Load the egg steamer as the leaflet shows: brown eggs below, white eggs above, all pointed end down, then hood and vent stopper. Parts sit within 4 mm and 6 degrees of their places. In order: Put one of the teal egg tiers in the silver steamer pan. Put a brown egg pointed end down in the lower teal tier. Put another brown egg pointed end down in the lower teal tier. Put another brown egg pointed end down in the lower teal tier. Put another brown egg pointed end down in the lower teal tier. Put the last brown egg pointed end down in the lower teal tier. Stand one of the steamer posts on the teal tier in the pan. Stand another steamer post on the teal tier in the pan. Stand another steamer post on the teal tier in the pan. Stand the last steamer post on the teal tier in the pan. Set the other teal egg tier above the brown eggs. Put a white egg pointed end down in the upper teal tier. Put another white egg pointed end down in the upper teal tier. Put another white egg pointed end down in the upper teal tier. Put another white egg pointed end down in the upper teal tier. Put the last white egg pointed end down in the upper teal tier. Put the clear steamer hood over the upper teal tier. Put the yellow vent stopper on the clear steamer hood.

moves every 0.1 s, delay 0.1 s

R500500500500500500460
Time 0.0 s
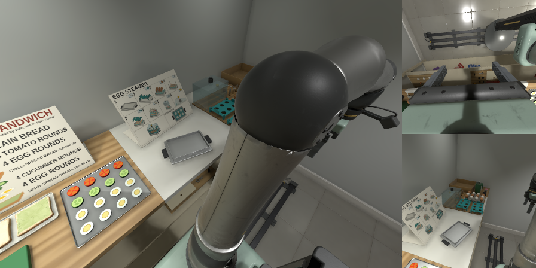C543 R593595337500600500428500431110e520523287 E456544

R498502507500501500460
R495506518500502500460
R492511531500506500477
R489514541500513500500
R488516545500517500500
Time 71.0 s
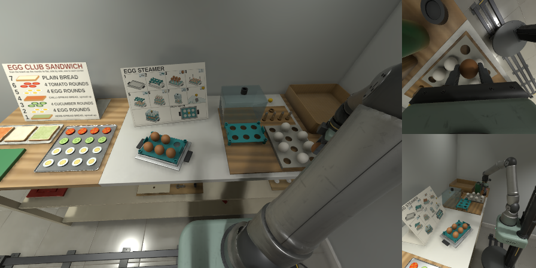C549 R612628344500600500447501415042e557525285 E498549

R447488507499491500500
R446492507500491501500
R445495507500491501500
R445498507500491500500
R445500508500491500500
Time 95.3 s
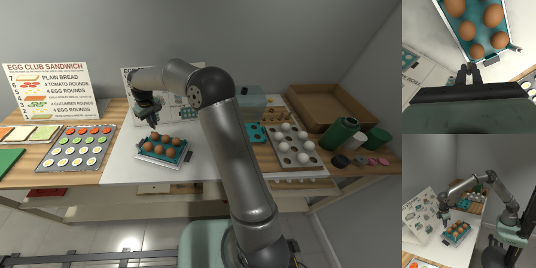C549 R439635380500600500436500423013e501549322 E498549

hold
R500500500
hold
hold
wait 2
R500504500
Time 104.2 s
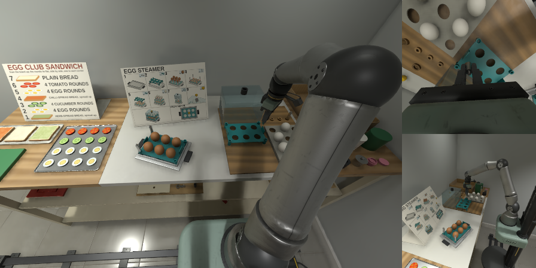C549 R569629380500600500433500426013e550529299 E498549

R454501470
R453501471
R453501472
R452501474499499500500
R451500475
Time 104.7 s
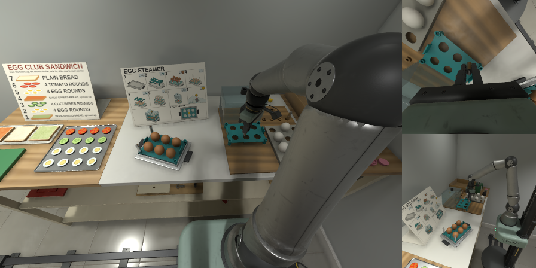C549 R543629364501600500433501425013e539523285 E498549

R450501477
R449501479500499501500
R448501481
R448501482
R448501484
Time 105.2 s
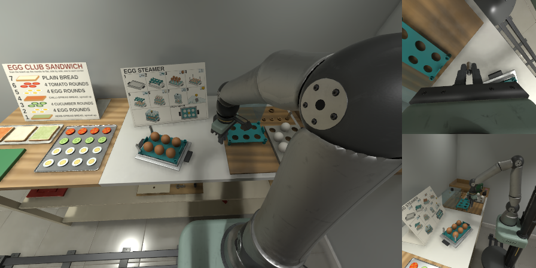C549 R515630352500600500435500424013e533521278 E498549

R447501485500499500500
R447502486
R447503486
R447506486499499501500
R450508487
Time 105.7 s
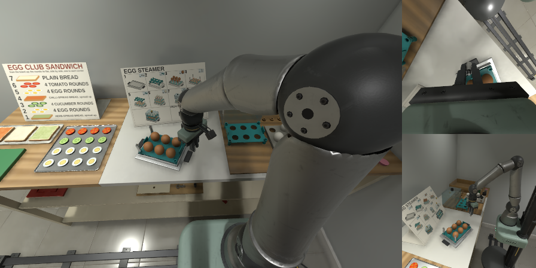C549 R485631343501600500435501424013e527522283 E498549

R462511490
R476512493
R489509497
hold
hold
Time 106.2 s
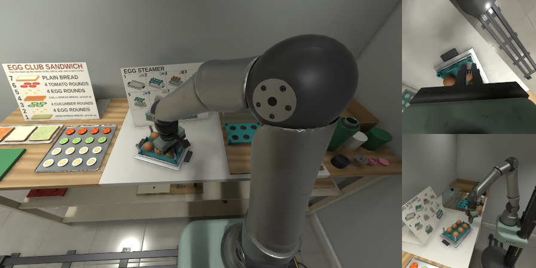C549 R470636339500600500436500423013e523524289 E498549

hold
hold
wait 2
R500504500501500500500
R499509500
R499510500
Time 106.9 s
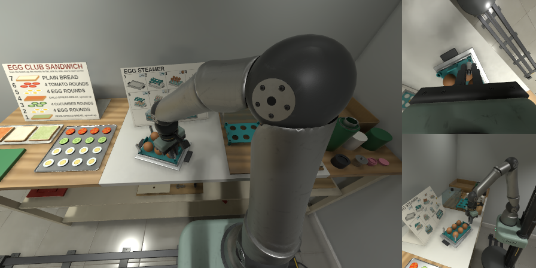C549 R470637339500600500436500423013e523525290 E498549

R500509501
R500508500
R500508500500500501500
R500505500
hold
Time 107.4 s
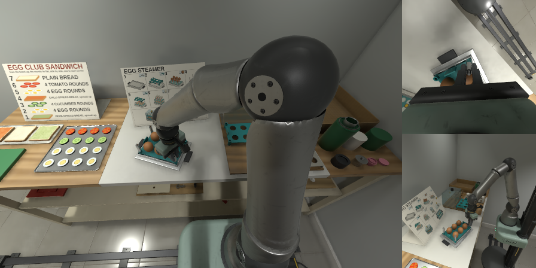C549 R470642340499600500436500423013e522525293 E498549

hold
R500501500500500500511
hold
hold
hold
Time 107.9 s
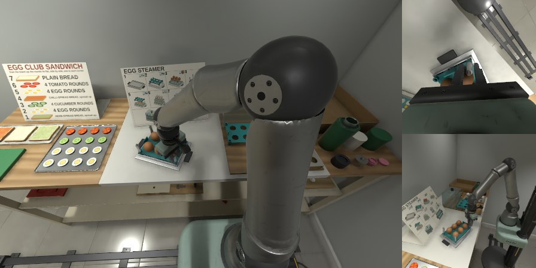C549 R470642340499600500436500423024e522526293 E498549

R500493500
R500482500
R506474501
R517473505500499500500
R532477508500497500500
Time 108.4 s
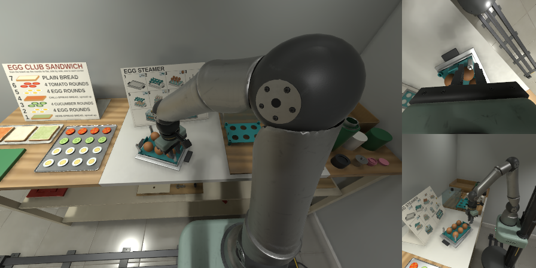C549 R474632340499600501436500423024e525523285 E498549

R544484511500495500500
R551491513500494499500
R553495514500493499500
R553498513500493500500
R554500513500493500500
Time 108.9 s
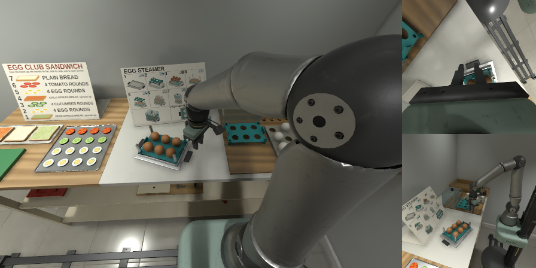C549 R501627347499600501446500416024e531520276 E498549

R554501514500493499504
R553501515500492499500
R552502516500492499500
R552502518500493499500
R551501520500493500500
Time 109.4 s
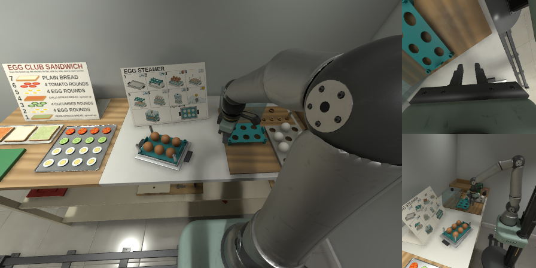C549 R531628356500600500458500409028e536521279 E498549

R550501522500493500500
R550502523500493499500
R549502524500493499500
R548501525501492499500
R548501527501492500500e524512523
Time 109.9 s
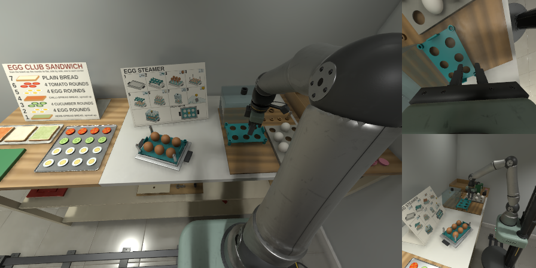C549 R558629369500600500472500404028e545525291 E498549

R547502528500493500500
R547502529500493499500
R545501530501493499500
R545501531501493500500
R545502532500493500500
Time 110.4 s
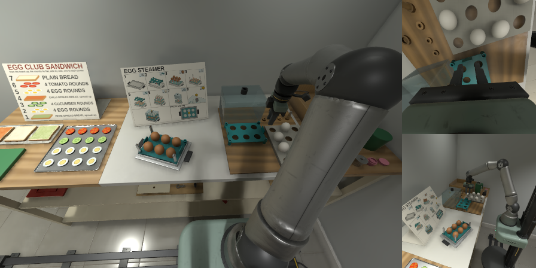C549 R584629385500600500486500401028e559534306 E498549

R545502532500493499500
R545503532501493499500
R544504532501493500500
R544506532500493500500
R544507532500494499500
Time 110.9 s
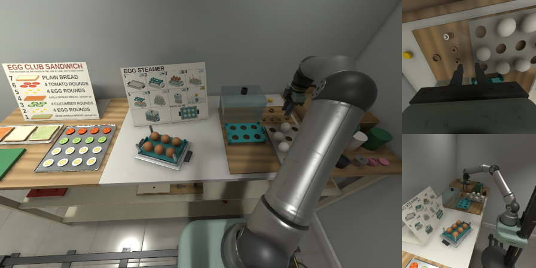C549 R609631403500600500500500400028e574553322 E498549

R537510527501496499500
R526513519
R514510511
R505505505
R501500501
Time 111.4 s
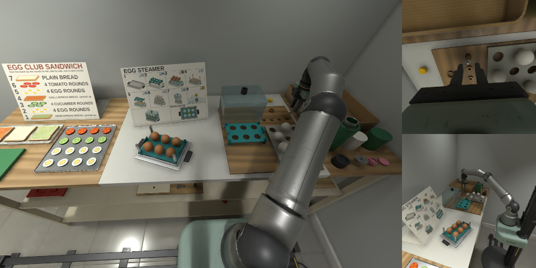C549 R622636412500600500503500400028e580570331 E498549

R500500500500500500500
R500500500
hold
hold
hold
R500511501
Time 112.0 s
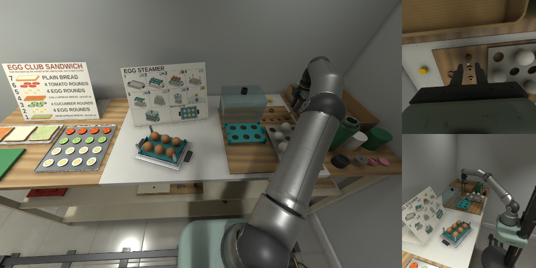C549 R622636412500600500503500400028e580571332 E498549

R500521501
R500524501
R500519500
R500514500
R500509500
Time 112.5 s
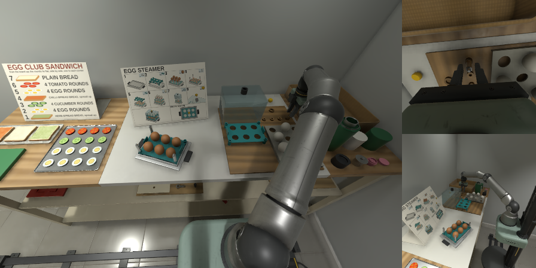C549 R622646412500600500503500400028e581573333 E498549

hold
R500501500
R500500500500500500480
hold
hold
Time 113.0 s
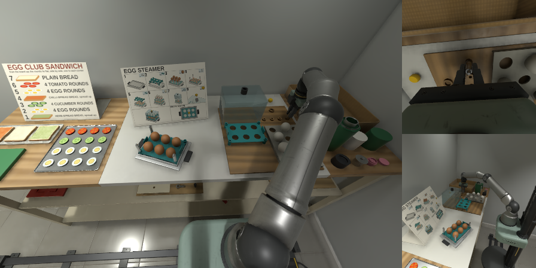C549 R622647412500600500503500400013e581573333 E498549

hold
R500498500
R500488500
R497477498
R487469492
R476466486
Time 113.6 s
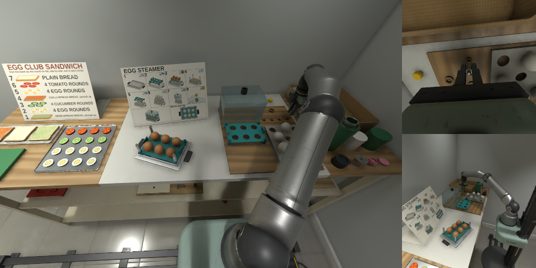C549 R621641411500600500503500400013e579568330 E498549

R465471481
R459481477
R456488475500499500500
R454493474
R453497474499499501500
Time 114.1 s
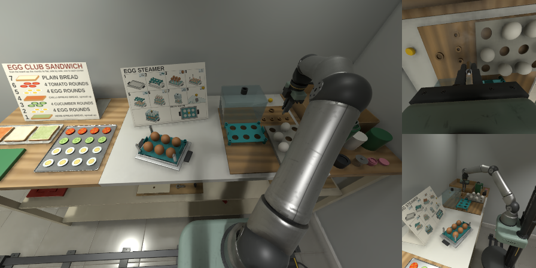C549 R600629400501600501504501400013e567544316 E498549

R454498474
R454499475
R453500475
R453501477500499500500
R452501478
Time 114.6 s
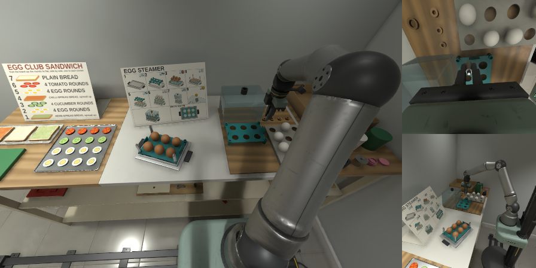C549 R573629386500600500505500400013e554532303 E498549

R451501480
R451501482
R450501484499499500500
R449500485
R449500487
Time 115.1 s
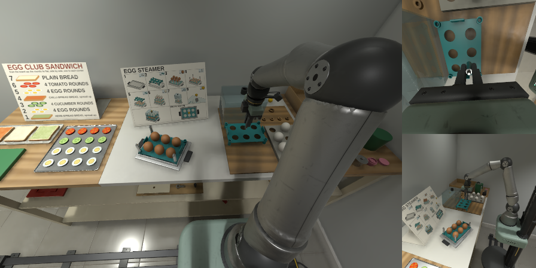C549 R546629375501600500506500400013e544526295 E498549

R449501489500499501500
R448501491
R447501492
R447501494
R448502496500499500500
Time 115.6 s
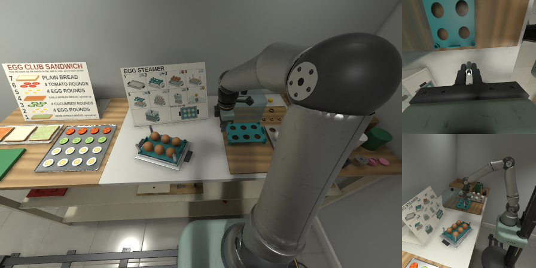C549 R517630370500600500507500400013e536525295 E498549

R448503497
R448503496
R448505496
R451508497500499501500
R463511498
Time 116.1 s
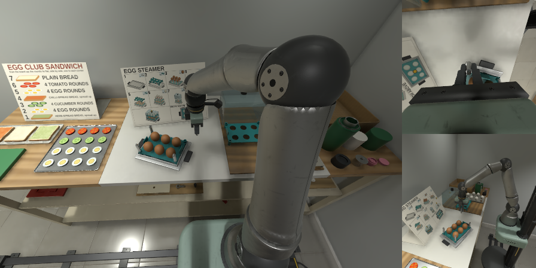C549 R488632368501600500508500400013e528529302 E498549

R477512498
R489508499
R497503500
hold
hold
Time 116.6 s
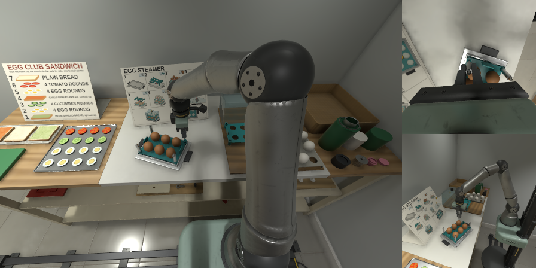C549 R479636367500600500509500400013e525530305 E498549

hold
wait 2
R500505500
R499509500
R499510500
R500508499
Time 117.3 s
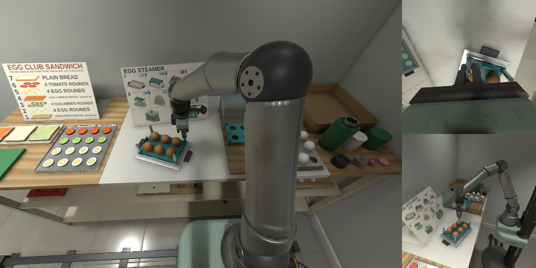C549 R479638367500600500509500400013e525531306 E498549

R500508500
R500508500
R500505500
hold
hold
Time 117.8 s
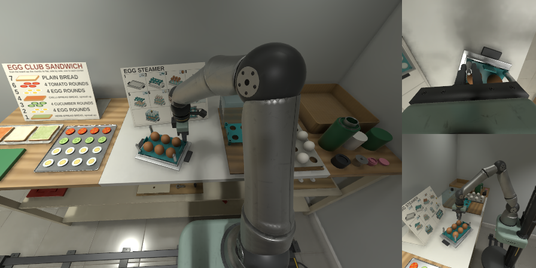C549 R479642367500600500509500400013e524532308 E498549

R500501500500500500511
hold
hold
hold
R500494500
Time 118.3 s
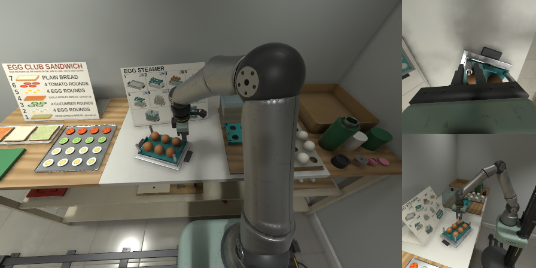C549 R479642367500600500509500400024e524532308 E498549

R500484500
R505479501
R513481503
R526486506
R539491508500501500500
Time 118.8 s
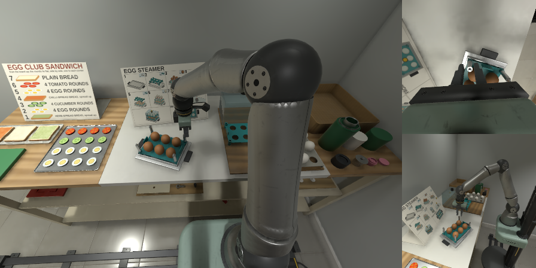C549 R485633369500600500509500400024e528529303 E498549

R548494509
R551497510
R551500510500501499527
R550501510
R550501510500501500500
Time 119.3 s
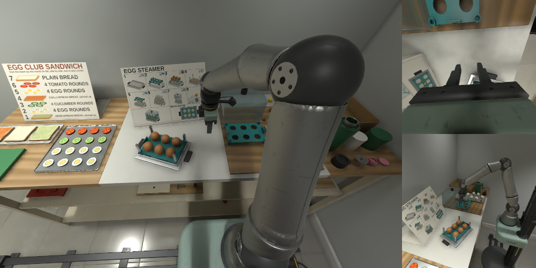C549 R512632374500600500507500400051e536527299 E498549

R551502511
R551503511500501500500
R550504510500501499500
R550505509500501499500
R549507510
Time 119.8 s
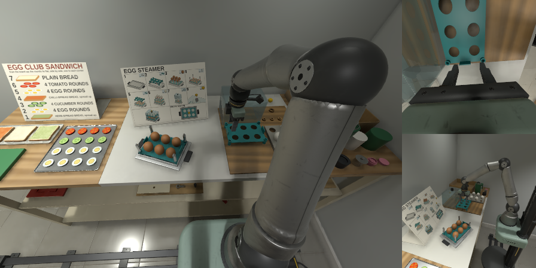C549 R541633379500600500505500400051e545529301 E498549

R542510509
R528513506
R515511503
R506505501
hold
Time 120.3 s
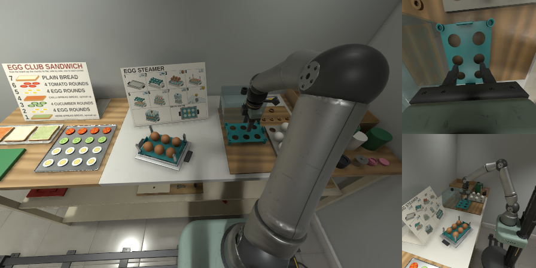C549 R554638382500600500505500400051e550532305 E498549

hold
hold
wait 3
R500511501500501500500
R500521502
R500526502
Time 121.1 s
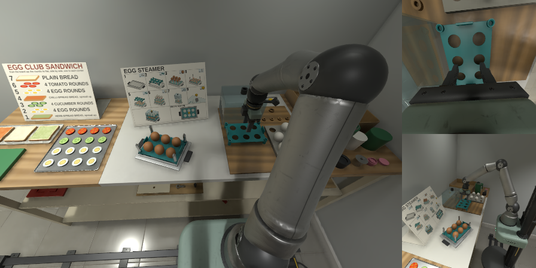C549 R554642382500600500504500400051e551533308 E498549

R500525500
R501518500
R501510500
R500504500
hold
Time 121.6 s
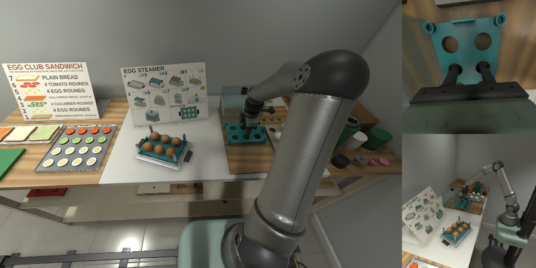C549 R554651383500600500504500400051e552536312 E498549

hold
R500499500500500500471
hold
R500500500
hold
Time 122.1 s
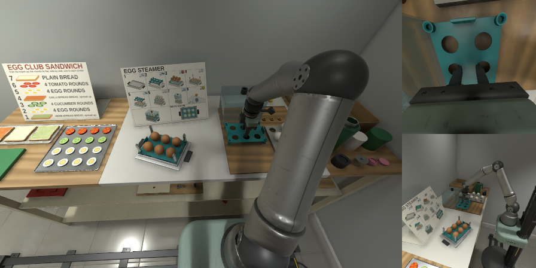C549 R554651383500600500504500400030e552536312 E498549

R500498500
R500488500
R499477499
R492473495
R482475490500501500500
R469479482499503500500
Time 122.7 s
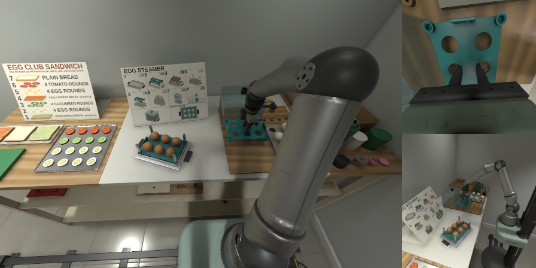C549 R552642381500600500504500400030e549531305 E498549

R458483476499505500500
R453487473500505500500
R453490472500505500500
R452491474500506501500
R451491476499506501500
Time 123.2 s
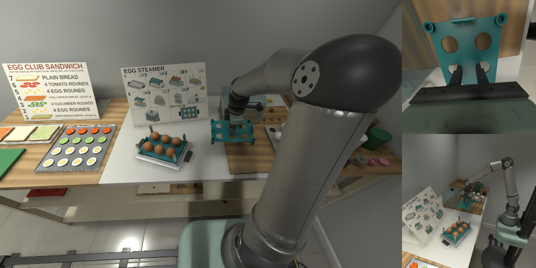C549 R528634368501600501495501400030e538524292 E498549

R450491478499505500500
R448491482500505500500
R447491486500505500500
R447491490500506501500
R446491495500506501500
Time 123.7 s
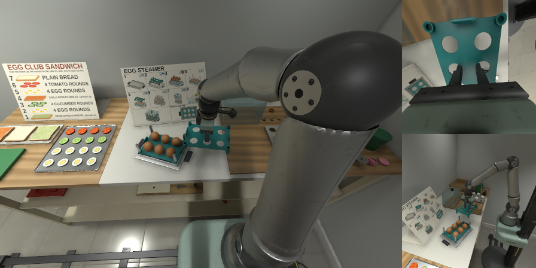C549 R499629357501600500484500401030e531523287 E498549

R445491499500505500500
R445492503500505500500
R445492505500505501500
R446494506500505501500
R448498506500505500500
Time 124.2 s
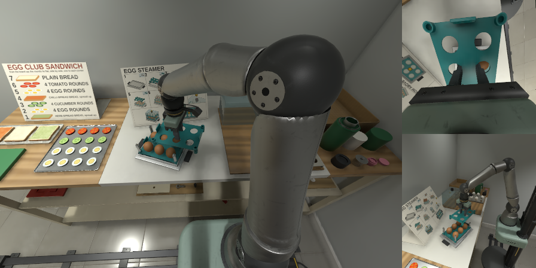C549 R469624358500600500473500404030e521528298 E498549

R461505505500503500500
R476510503
R489507501
hold
hold
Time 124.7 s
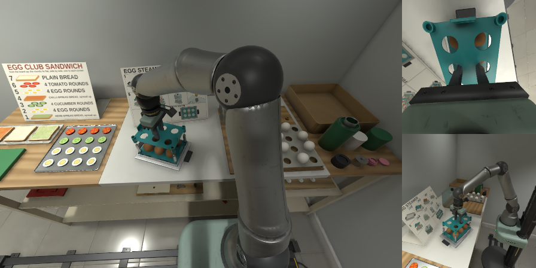C549 R453627360500600500470500405030e515532305 E498549

hold
hold
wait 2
R500505501
R500510501
R499510500
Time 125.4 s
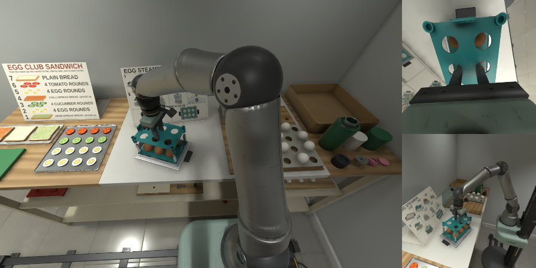C549 R454629360500600500470500405030e515533306 E498549

R500508500
R500508500
R500508500
R500505500
hold
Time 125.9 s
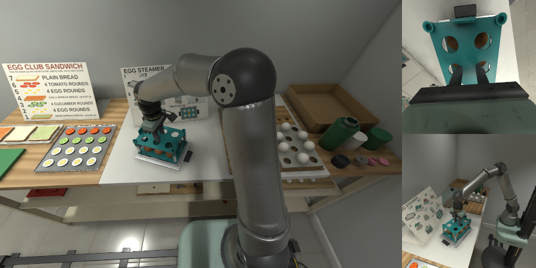C549 R453633360500600500470500405030e514534307 E498549

hold
R500501500500501500518
hold
R500500500500500500500
hold
